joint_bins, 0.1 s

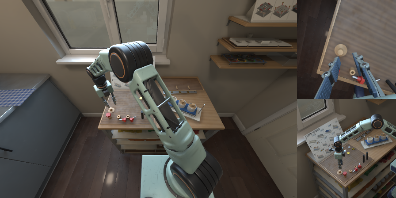R joints -39 47 10 77 -10 57 15, 453 417 980, 1 -1 -100, 59 -81 2, 40. Torso joints 428. Base. Camera -2 136 1561, 65 0 -76, 1 -100 0

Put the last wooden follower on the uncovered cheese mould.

127 131 128 125 128 128 129 74 128 128 128 128
